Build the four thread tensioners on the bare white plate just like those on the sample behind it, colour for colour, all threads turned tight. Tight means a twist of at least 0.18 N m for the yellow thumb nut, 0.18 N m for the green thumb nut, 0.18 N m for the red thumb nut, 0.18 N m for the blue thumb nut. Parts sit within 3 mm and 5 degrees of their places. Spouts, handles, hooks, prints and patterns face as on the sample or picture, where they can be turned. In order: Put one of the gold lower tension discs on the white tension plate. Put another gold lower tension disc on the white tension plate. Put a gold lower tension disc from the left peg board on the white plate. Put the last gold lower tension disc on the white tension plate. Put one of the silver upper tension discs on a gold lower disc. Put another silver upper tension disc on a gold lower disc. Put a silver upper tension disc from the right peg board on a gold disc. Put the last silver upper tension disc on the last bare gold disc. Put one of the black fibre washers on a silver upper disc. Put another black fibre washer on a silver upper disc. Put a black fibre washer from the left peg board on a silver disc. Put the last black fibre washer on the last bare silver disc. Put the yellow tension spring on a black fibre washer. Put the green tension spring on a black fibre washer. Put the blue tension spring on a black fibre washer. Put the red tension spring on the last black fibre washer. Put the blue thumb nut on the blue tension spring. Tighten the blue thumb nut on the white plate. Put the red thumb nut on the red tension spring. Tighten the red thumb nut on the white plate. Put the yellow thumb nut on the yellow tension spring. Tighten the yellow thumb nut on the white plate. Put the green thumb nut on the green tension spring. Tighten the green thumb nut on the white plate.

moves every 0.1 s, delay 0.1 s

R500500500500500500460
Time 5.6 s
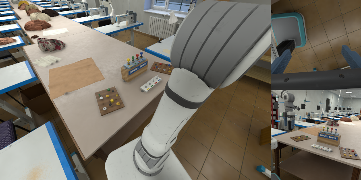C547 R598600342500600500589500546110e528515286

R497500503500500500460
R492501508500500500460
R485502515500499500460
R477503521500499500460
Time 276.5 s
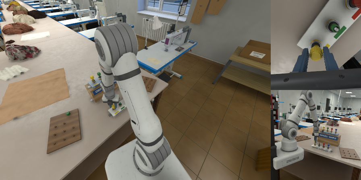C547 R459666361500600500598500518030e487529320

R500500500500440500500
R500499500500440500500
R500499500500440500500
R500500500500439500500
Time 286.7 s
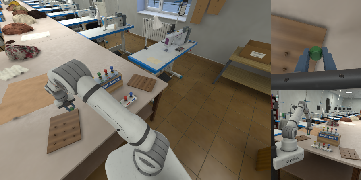C547 R385662358500600500571500570026e451551318

R548486508
R548488509
R549490509
R550491509
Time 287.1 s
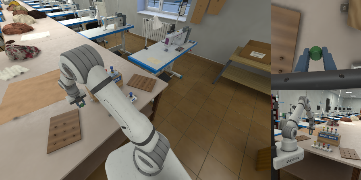C547 R406657361500600500571500570026e464539318

R550493509
R549495509
R549496509
R550497509
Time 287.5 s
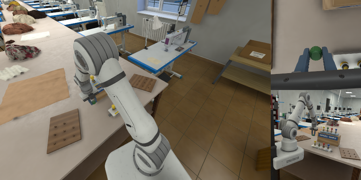C547 R428655365500600500571500570026e476532317

R550499509
R550501509
R550502509
R549504509
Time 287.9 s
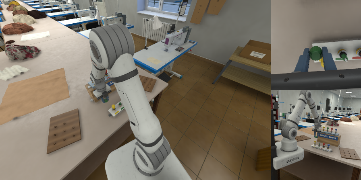C547 R450655369500600500571500570026e487528318

R545506508
R540509507
R530511505
R520513504
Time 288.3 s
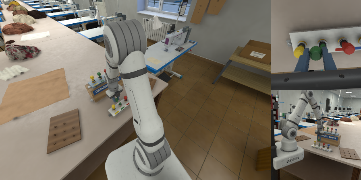C547 R467659371500600500571500570026e494527321

R510511502
R503508501
R500504500
hold
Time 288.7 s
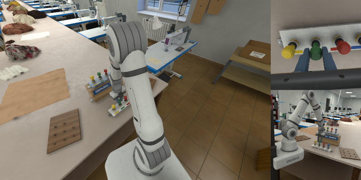C547 R470662372500600500571500570026e494528323

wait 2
R500500500
R500501500
R500503500
R500504500
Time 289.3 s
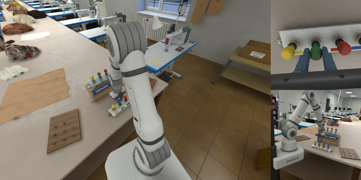C547 R470663372500600500571500570026e494528324

R500504500
R500504499
R500503499
hold
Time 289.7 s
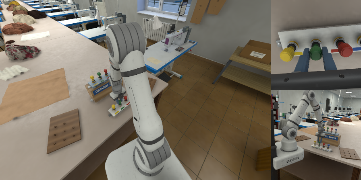C547 R469664372500600500571500570026e493529325

hold
R500502499500521500500
R500502499500543500500
R500502499500553500500
R500502500500555500500
